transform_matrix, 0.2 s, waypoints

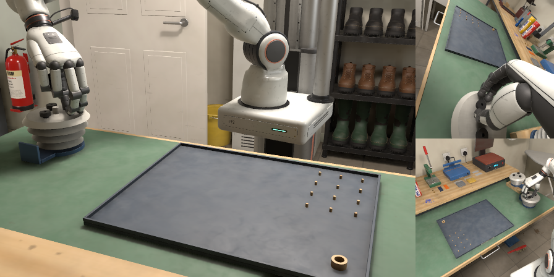R 618 -292 944, 0 0 -100, 33 94 -1, 28, tips 21 42 177, 34 91 178, 9 91 178, -14 57 94, -30 55 85. Base. Camera 1359 528 1263, -81 -46 -36, -50 87 0
matrix: -0.943 0.332 -0.002 0.618 0.332 0.943 -0.005 -0.292 0.001 -0.005 -1.000 0.944; gripper: 0.028; thumb: 0.021 0.042 0.177; index: 0.034 0.091 0.178; middle: 0.009 0.091 0.178; ring: -0.014 0.057 0.094; little: -0.030 0.055 0.085
base: 0.000 0.000 0.000

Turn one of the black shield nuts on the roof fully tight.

matrix: -0.942 0.336 -0.002 0.618 0.336 0.942 -0.002 -0.291 0.001 -0.002 -1.000 0.944; gripper: 0.019; thumb: 0.021 0.043 0.176; index: 0.034 0.083 0.178; middle: 0.009 0.083 0.178; ring: -0.014 0.058 0.093; little: -0.030 0.056 0.084
